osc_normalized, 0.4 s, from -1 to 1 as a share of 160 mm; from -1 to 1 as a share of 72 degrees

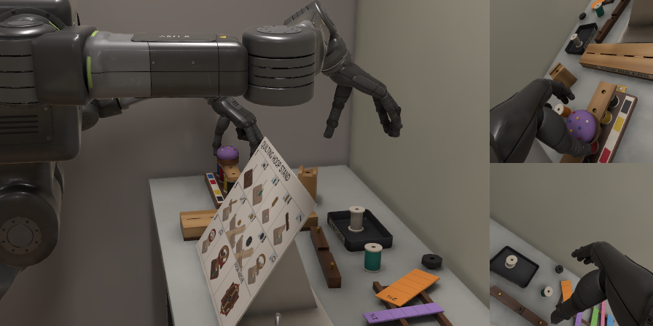R 569 3 267, 0 0 -100, 100 0 0, 96, tips 15 -12 123, 21 106 124, 4 106 125, -13 107 122, -28 104 102. L 414 383 105, -1 0 -100, -82 57 1, 80, tips 17 6 124, 24 -89 126, 7 -89 125, -10 -40 66, -22 -39 59. Base. Camera 117 -1139 638, 19 92 -34, 98 -20 0

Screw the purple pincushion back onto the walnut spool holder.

[0.006, 0.000, -0.003, 0.000, 0.000, 0.000, -1.00, 0.000, 0.000, 0.000, 0.000, 0.000, 0.000, 0.000, 0.000, 0.000, 0.000, 0.000, 0.000, 0.000, 0.000, 0.000, 0.197, -0.040, -0.014, 0.001, 0.000, 0.168, -0.29, 0.002, -0.052, -0.002, 0.000, 0.000, 0.000, 0.000, 0.000, 0.000, 0.000, 0.000, 0.000, 0.000, 0.000, 0.000, 0.001, 0.001, -0.001]
